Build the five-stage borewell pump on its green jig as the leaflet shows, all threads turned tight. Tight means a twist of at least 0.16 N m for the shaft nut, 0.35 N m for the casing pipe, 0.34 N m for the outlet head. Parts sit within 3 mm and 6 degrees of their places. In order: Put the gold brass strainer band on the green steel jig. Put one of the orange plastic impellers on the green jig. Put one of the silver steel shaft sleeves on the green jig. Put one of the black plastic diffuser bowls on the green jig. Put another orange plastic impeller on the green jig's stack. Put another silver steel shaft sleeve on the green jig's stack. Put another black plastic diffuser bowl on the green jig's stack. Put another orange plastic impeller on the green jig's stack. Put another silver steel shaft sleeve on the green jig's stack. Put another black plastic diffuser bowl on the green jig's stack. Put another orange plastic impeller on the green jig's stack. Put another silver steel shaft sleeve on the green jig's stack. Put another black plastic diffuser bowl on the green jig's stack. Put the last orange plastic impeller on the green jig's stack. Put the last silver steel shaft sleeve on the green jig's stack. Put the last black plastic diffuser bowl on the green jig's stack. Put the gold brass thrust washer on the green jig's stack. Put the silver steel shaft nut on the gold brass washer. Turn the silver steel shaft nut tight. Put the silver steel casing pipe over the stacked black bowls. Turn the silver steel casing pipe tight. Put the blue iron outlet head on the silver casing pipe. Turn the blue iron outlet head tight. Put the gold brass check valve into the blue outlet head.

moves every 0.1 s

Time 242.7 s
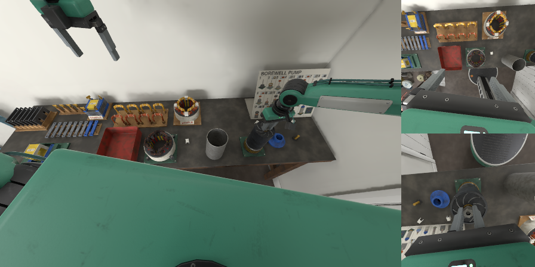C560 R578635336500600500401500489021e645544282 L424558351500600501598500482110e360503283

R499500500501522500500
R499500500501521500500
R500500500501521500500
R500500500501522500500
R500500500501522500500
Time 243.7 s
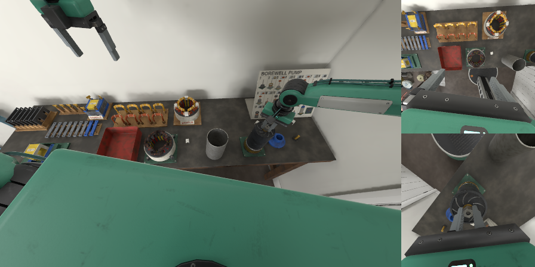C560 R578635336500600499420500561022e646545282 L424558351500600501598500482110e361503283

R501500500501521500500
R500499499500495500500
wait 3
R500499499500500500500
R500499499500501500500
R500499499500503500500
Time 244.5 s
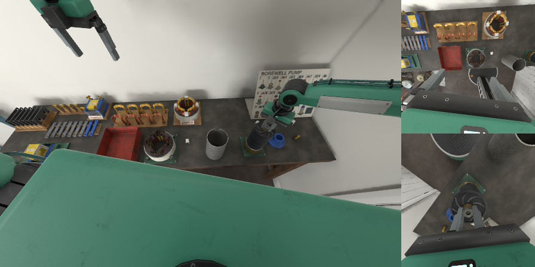C560 R578635336500600500420500560021e646545281 L424558351500600501598500482110e361503282

R500499499500505500500
hold
hold
R500499499501502500511
R499498498501502499540
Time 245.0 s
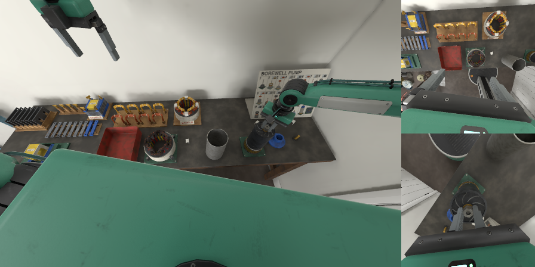C560 R578635336500600500422500562033e646546281 L424558351500600501598500482110e361503282

R494489498501501499540e496492504
R487481497500498500540e493487507
R478481496500486500537
R471487495500473500500
R469493495500465500500
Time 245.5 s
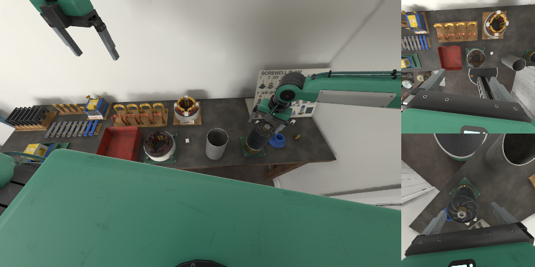C560 R570627335500600501412500547110e642541285 L424558351500600501598500482110e361503282

R468496495499462500500
R468498495500462500500e480497523
R468499495500462500500e479497523
R469499495500462500500e478498522
R469500494500462500500e478500521
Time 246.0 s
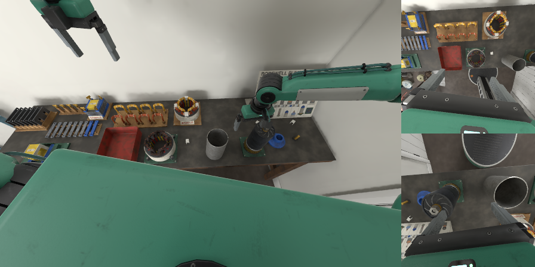C560 R554627333501600501401501485110e632540297 L424559351500600501598500482110e361503282

R469499495500462500500e478501520
R468499495499462500500e475501521
R468500495499462500500e476502520
R469500495500463501500e476501518
R469501494500462501500
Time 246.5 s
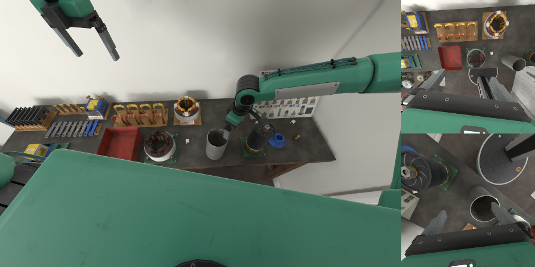C560 R536627330500600500439500421110e620540307 L424559351500600501598500482110e361503282

R470503495500463500500
R472506495500465500500
R476509496500468500500e476507514
R484513496500476500500e483507510
R491514497500485501500e490509506
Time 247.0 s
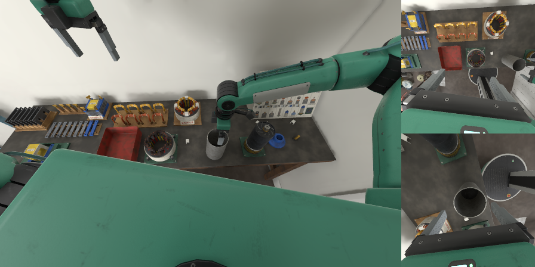C560 R522632328501600500494500400110e608543315 L424559351500600501598500482110e361503282

R496512498500493501500
R499508499
R501504499
R501502499
hold
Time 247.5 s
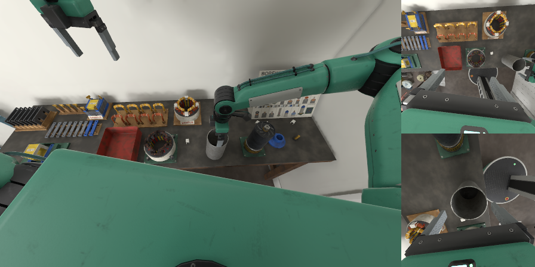C560 R521636328500600500500500400110e606545316 L424558351500600501598500482110e361503282

hold
hold
R502509497
R503519496
R502526497
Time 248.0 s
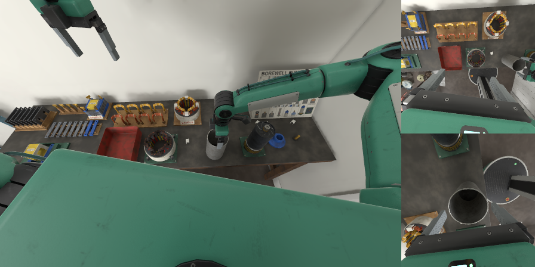C560 R521641328500600500500500400110e606548316 L424558351500600501598500482110e361503282

R501526499
R501524499
R501520498e495511502
R501514498
R501508499
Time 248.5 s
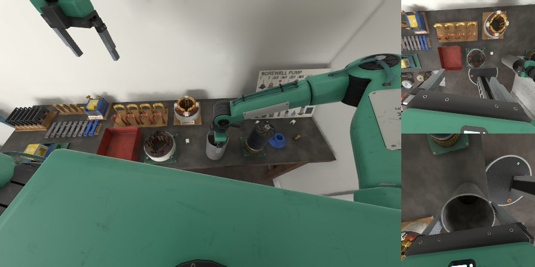C560 R521652328500600500500500400110e604555317 L424558351500600501598500482110e361503282

R501503499
hold
R500499499500500500482
hold
hold
hold
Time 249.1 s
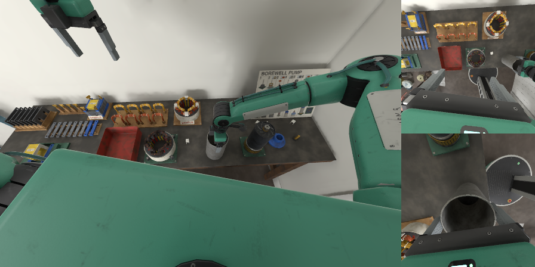C560 R521653328500600500500500400103e604556318 L424558351500600501598500482110e361503282

hold
hold
R501486499
R501470499500499500500
R500453499500496500500
R500443498501493500500e508466494
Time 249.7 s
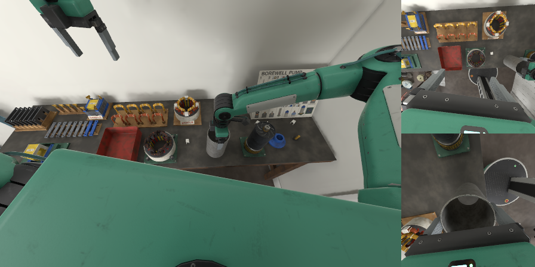C560 R521640327501600499504499400103e605550316 L424558351500600500598500482110e361503282

R501438499501492500500e507464493
R503441500501492501500e510465490
R509444501500491501500e513468487
R518446502500491500500e521471482
R528451503501492500500e526477478
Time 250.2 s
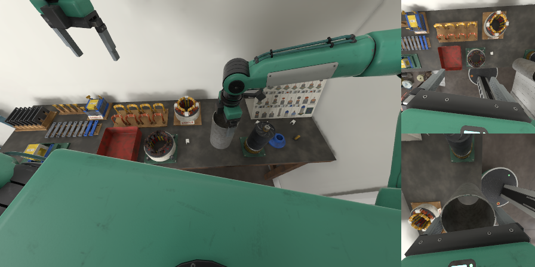C560 R527611328501600499520499402103e612533310 L424559351500600501598500482110e361503282

R537457504501492501500e534482472
R544464505501491501500e537489469
R548470506500491500500e537494468
R549474506500492500500e535497467
R551477507500492500500e533500466
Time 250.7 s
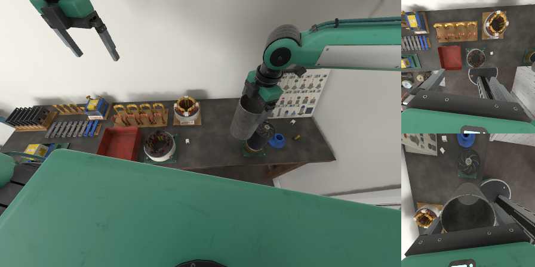C560 R550596331500600500535500406103e631527294 L424559351500600501598500482110e360503282

R552482507501491500500e532503465
R553487507501491500500e529506466
R550495506500492500500e525510470
R545503505500494500500e520512475
R532512503500495500500e513512484
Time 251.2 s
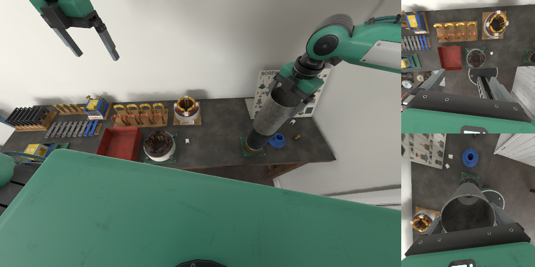C560 R573594335500600500548500412103e646531277 L424558351500600501598500482110e360503282

R519516502500496500500e508511492
R508513500e502507499
R502507499
R499501499
R499498499
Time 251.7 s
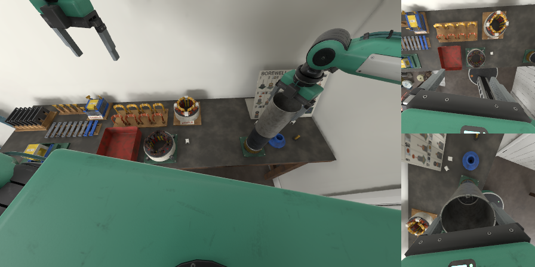C560 R579601336500600500551500414103e648535274 L424558351500600501598500482110e360503282

hold
R500497498
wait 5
R499496499
hold
R499496498
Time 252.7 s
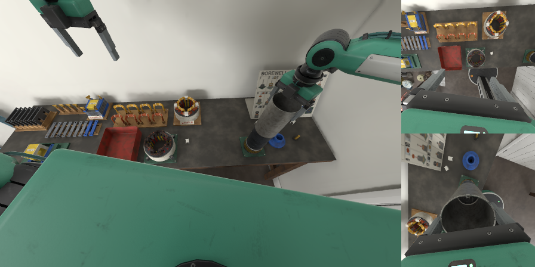C560 R578601336500600500551500414103e648535274 L424558351500600501598500482110e360503282

hold
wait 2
R500498499
R500499500
R500500499
R500500499
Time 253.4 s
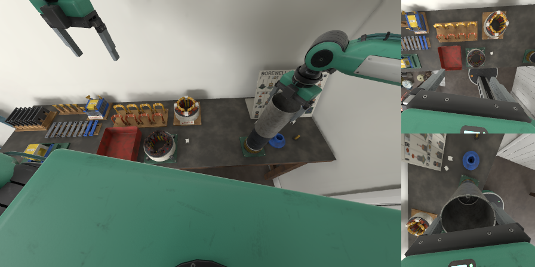C560 R578602336500600500551500414103e648535275 L424558351500600501598500482110e360503282

R500501498
R500501498
R500500498
R500500499
R499500499
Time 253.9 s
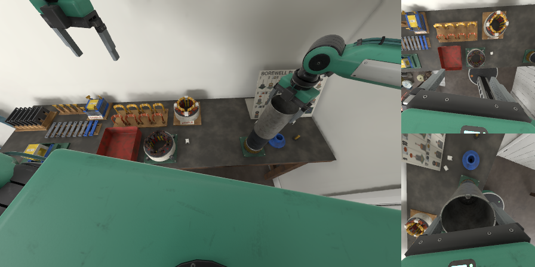C560 R578604336500600500551500414103e648536275 L424558351500600501598500482110e360503282

R499500499
hold
R500497498
hold
hold
R500507498
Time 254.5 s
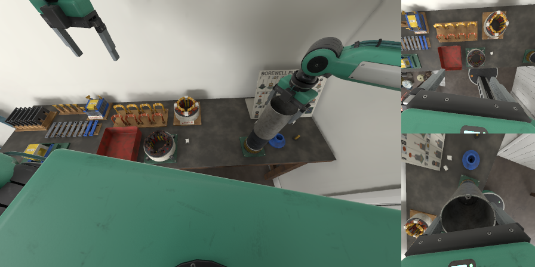C560 R578605336500600500551500414103e648537275 L424558351500600501598500482110e360503282

R500517498
R500524498
R500524498e498509506
R500523498e497507506
R500523498e498509506
